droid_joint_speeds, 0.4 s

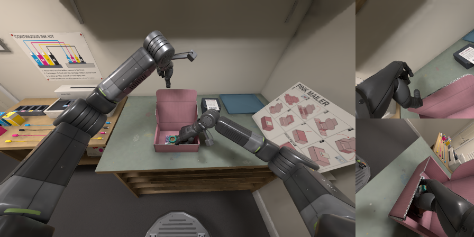R joints 57 30 -63 92 75 -68 -43, 470 -56 18, 12 -8 -99, -1 100 -8, 0, tips 32 78 94, 29 110 121, 5 40 64, -9 38 59, -22 37 54. L joints 86 12 -57 79 36 -92 50, 626 34 303, 17 0 -99, -99 1 -17, 24, tips 16 -20 106, 16 -74 107, 6 -44 75, -10 -40 66, -21 -39 59. Torso joints 283. Base. Head -1 42. Camera 98 -2 577, 72 -1 -70, -1 -100 0

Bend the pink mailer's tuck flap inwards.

[0.00, 0.00, 0.00, 0.00, 0.00, 0.00, 0.00, 1.00, 0.000, 0.000, 0.000, -0.001, -0.003, 0.000, 0.000, 0.000, 0.000, 0.000, 0.000, 0.000, 0.000, 0.000, 0.000, -0.08, 0.04, -0.03, 0.09, -0.07, 0.02, 0.07, 0.74, 0.000, 0.000, 0.000, 0.000, 0.000, 0.000, 0.000, 0.000, 0.000, 0.000, 0.000, 0.000, 0.000, 0.000, 0.000, 0.000, 0.000, 0.000, 0.000, 0.00, 0.00]
